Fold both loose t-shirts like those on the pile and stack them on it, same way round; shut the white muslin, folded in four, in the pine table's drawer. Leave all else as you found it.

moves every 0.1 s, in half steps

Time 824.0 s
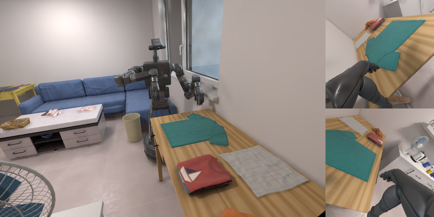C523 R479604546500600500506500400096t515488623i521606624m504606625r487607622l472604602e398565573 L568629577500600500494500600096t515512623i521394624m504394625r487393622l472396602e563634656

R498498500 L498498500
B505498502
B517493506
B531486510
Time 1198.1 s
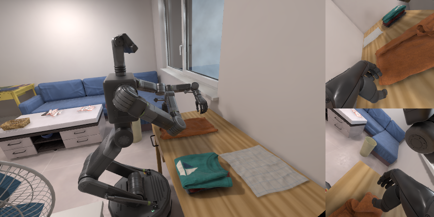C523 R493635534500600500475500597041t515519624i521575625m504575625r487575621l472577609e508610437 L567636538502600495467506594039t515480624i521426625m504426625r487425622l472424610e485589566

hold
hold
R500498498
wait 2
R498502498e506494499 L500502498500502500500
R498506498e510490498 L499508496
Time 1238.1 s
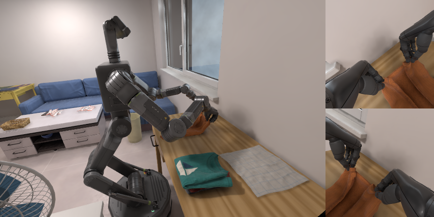C523 R569627485495597524590494542000t513539625i522548625m504551626r487547622l472549609e504595400 L564626516505597475400506505000t515461625i520452625m504451626r488453621l472451609e465596556

R477474496500500498500 L477476496
R477474496 L475476496
R475476496 L473474494500500498500
R473474494502500498500 L471474495
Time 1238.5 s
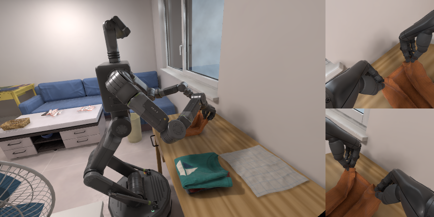C523 R565622484496597524590493542000t513538625i522548625m504551626r487547622l472549609e503595397 L559622515506597475400507505000t515461625i520452625m504451626r488453621l472451609e462597559

R469476495 L469476495500500498500
R466476493 L466476493
R466478493 L466476493500500498500
R465478494500500498500 L465478494
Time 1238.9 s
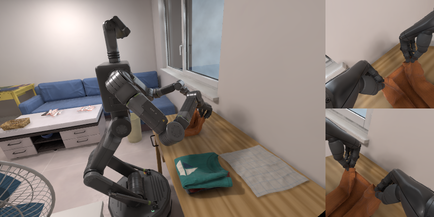C523 R558617483497597525590492542000t513538625i522548625m504551626r487547622l472549609e501596394 L552617514507597475400508504000t515461625i520452625m503451626r488453621l472451609e459598561

R463480494 L463482494
R460482492 L460482492502502498500
R458482493502500500500 L458482491
R454482491 L454482491
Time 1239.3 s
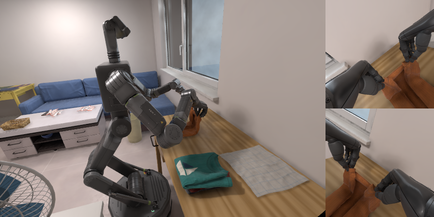C523 R550614481498597526590491542000t513538625i522548625m504551626r487547622l472549609e498597391 L544614513508597476401510505000t515461625i520452625m503451626r488453621l472451609e454600563

R452484492 L452482492
R452486492 L450486492500500500500
R450490492500500498500 L452488490
R450492490e485504480 L450492490500500498500
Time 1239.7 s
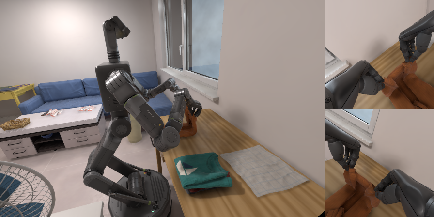C523 R541612479499597526590490542000t513538625i522548625m504551626r487547622l472549609e495598388 L535611511509597476401510505000t515461625i520452625m503451626r488453621l472451609e449601565

R452496490 L452496490
R452500490 L450502490
R452506492502498498500 L452506492500500500500
R450510492 L450510490500500498500
